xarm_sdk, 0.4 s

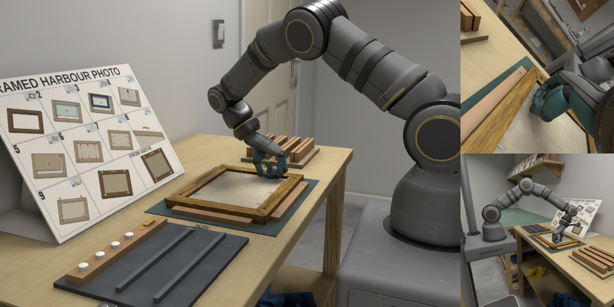R 400 -205 13, 0 0 -100, -100 0 0, 0, tips 14 34 90, 16 44 91, 6 37 60. Base. Camera 88 725 352, 39 -88 -27, -91 -40 0
arm.set_servo_cartesian([400.1, -205.1, 12.8, -179.9, 0.1, -89.9])
arm.set_gripper_position(0)
arm.move_thumb(13.6, 34.3, 90.0)
arm.move_index(15.9, 43.9, 91.3)
arm.move_middle(5.8, 36.8, 60.2)
base.move(0.0, 0.0, 0.0)

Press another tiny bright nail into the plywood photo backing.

arm.set_servo_cartesian([399.9, -218.2, 12.7, -179.9, 0.0, -89.9])
arm.move_thumb(15.7, 41.2, 86.9)
arm.move_index(16.9, 37.6, 88.3)
arm.move_middle(5.8, 36.8, 55.9)
